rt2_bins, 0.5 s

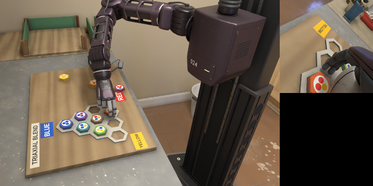R 388 -159 41, 0 0 -100, 27 96 0, 54, tips 12 5 105, 20 72 106, 5 73 106, -8 34 50, -18 34 44. Base. Camera 722 500 632, -47 -67 -57, -83 55 5

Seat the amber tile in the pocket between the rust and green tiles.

0 118 65 149 128 128 67 86 129 129 128 128 128 128 128 125 128 128 128 130 128 129 129 128 128 128
